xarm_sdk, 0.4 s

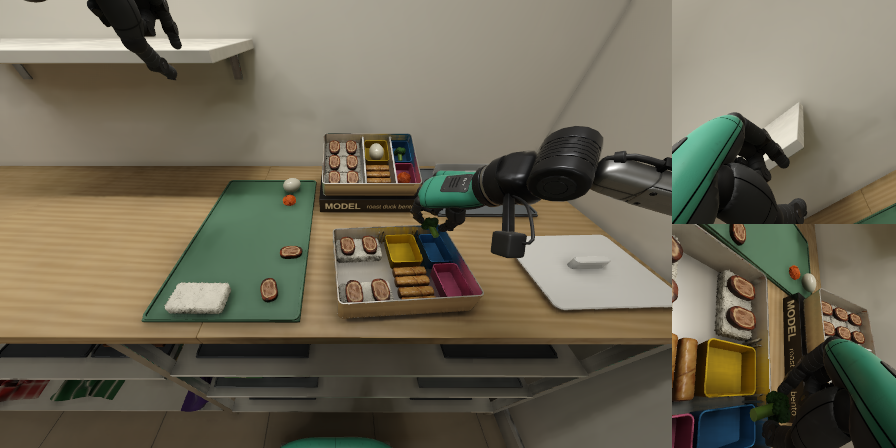R 486 -192 100, 34 -20 -92, 54 84 1, 16, tips 15 24 124, 15 67 126, 6 44 69, -10 41 62, -21 39 56. L 531 219 365, 59 0 -81, -81 -1 -59, 21, tips 16 -22 124, 15 -72 126, 6 -43 74, -10 -40 66, -21 -39 60. Base. Head 0 34. Camera 153 -1 400, 74 0 -67, -1 -100 0
right.set_servo_cartesian([485.8, -192.1, 100.1, 179.2, 23.3, 147.0])
right.set_gripper_position(142)
right.move_thumb(15.3, 24.3, 124.2)
right.move_index(14.9, 67.0, 125.9)
right.move_middle(6.5, 43.8, 69.4)
right.move_ring(-10.0, 40.6, 61.7)
right.move_little(-21.4, 39.3, 56.2)
left.set_servo_cartesian([531.2, 218.7, 365.2, -144.2, -0.1, -89.6])
left.set_gripper_position(182)
left.move_thumb(15.5, -21.9, 124.0)
left.move_index(15.4, -71.7, 125.7)
left.move_middle(5.9, -43.3, 74.5)
left.move_ring(-9.5, -40.0, 66.4)
left.move_little(-21.4, -39.0, 59.8)
base.move(0.0, 0.0, 0.0)
head.move(-0.3, 33.8)

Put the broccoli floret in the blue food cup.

right.set_servo_cartesian([487.4, -213.7, 85.6, 180.0, 23.1, 145.3])
right.set_gripper_position(8)
right.move_thumb(15.3, 28.7, 123.0)
right.move_index(15.2, 63.3, 125.1)
right.move_middle(6.4, 43.7, 69.9)
right.move_ring(-10.0, 40.7, 61.4)
right.move_little(-21.2, 39.3, 56.2)
left.set_servo_cartesian([531.6, 219.2, 365.0, -144.2, -0.1, -89.6])
left.set_gripper_position(181)
left.move_index(15.1, -71.1, 125.1)
left.move_middle(5.5, -43.5, 74.0)
left.move_ring(-9.6, -40.0, 66.5)
left.move_little(-21.2, -39.1, 60.1)
base.move(-0.1, 0.1, 0.0)
